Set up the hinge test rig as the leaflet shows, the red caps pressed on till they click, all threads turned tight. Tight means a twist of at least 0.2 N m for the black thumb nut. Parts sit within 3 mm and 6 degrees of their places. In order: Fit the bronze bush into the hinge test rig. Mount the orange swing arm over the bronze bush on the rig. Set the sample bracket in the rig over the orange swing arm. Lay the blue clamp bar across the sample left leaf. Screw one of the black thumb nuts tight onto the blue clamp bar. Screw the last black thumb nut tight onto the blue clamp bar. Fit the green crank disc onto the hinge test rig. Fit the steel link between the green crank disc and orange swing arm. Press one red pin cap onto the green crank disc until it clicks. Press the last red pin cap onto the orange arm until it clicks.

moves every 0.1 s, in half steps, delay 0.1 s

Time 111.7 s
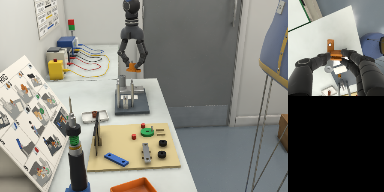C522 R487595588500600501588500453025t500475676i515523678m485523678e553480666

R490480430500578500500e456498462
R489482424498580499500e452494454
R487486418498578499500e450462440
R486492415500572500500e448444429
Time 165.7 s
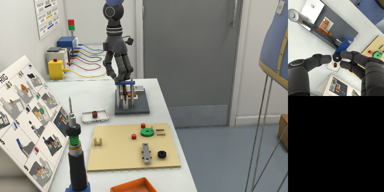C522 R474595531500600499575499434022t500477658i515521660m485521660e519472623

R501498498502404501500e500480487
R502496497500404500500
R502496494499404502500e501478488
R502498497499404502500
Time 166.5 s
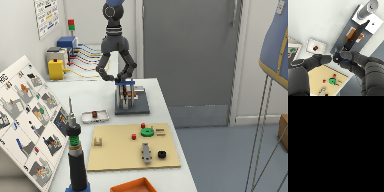C522 R474595530500600500574500568022t500477658i515521660m485522660e520462617

R504496498499404502500
R504496498500404500500e502476484
R504498498499406502500
R504498498499406502500
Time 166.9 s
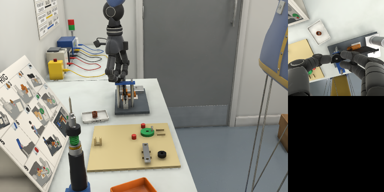C522 R474595530500600500510500600022t500477658i515521660m485522660e521455614

R504498498499404502500e503474482
R504496498500404500500
R504496498502404501500t500506500i500495500m500495500
R503496500499406502500
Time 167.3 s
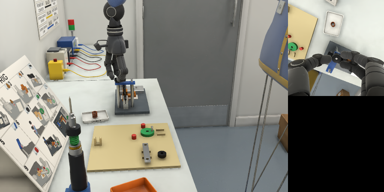C522 R475595530500600500440500580020t500478658i515520660m485521660e521449609

R504498501499412502500t500506500i500495500m500495500e505478484
R503498502500446500500t500499500i500499500m500498500
R501498498500482500500t500501499i500500499m500499499
Rt500502498i500499499m500498498
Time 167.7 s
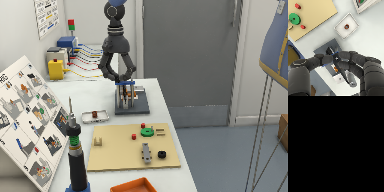C522 R475595530500600500412500548014t500480659i515517660m485517661e522445607

Rt500504498i500498499m500497498
R501498498500508500500
R501498498500542500500t500503499
R501496498500576500500
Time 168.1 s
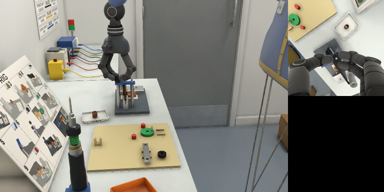C522 R475595530500600500420500560013t500481658i515516659m485517660e522447608

R500496497501592498500t500504499i500498499m500496499
R500496497501596498500t500505498i500497498m500496498e494530515
R500498497500596500500m500496498
R500498497500596500500t500506497i500496498m500495498
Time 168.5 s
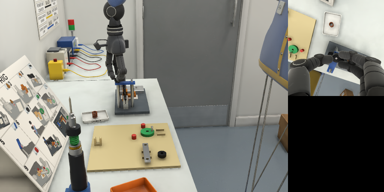C522 R475595530500600499479501598013t500481658i515516659m485517660e521453612

R498498499501596498500i500495498e492530514
R498498499501594498500
R498498499502596501500
R498498499502596501500e496528515
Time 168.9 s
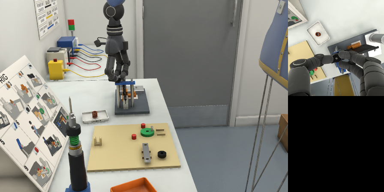C522 R475595530500600500541500591013t500481658i515516660m485517660e520457615

R498498499500594500500
R498498499501594498500
R498498499501596498500e495530514
R498498499500598500500
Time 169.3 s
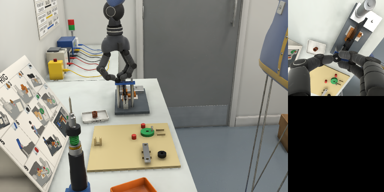C522 R474595531500600500595500532013t500481658i515516660m485517661e520465619

R498498499500596500500e498526513
R498498499500594500500
R498498499500596500500
R500498500500594500500e499526512
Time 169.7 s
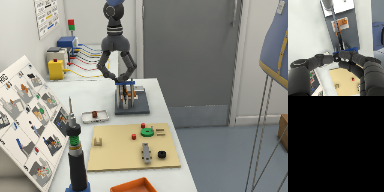C522 R474595531500600500595500469013t500482658i515517660m485518661e519469621

R498498499501596498500
R498498499501596498500
R498498499500596500500e498524509
R498498499500596500500
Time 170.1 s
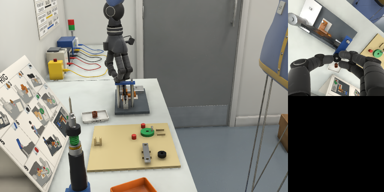C522 R475595531500600500542499409013t500482658i515517660m485518661e519475624

R500498497500594500500t500504499i500494497m500493497
R500498497500594500500e498520503
R500498497501596498500
R500498497501596498500
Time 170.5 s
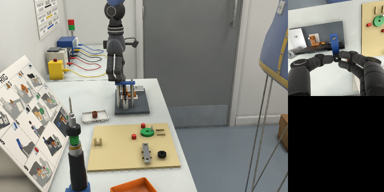C522 R475595531500600500479500402012t500482658i515517660m485517661e519478625

R498498499500596500500e500520507
R498498499500596500500
R498498499500594500500t500503499i500496498m500496498
R498498499500594500500t500501500i500499500m500499500e499520504
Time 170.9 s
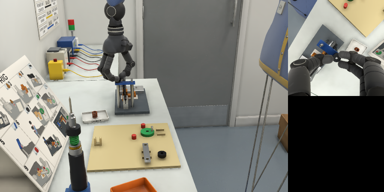C522 R475595531500600500414500448012t500481659i515516660m485517661e518484626

R498498499500594500500t500499500i500501500m500502500
R498498499500562500500t500498500i500503500m500504500
R500498497500524500500t500497499i500505500m500505500
Rm500504500
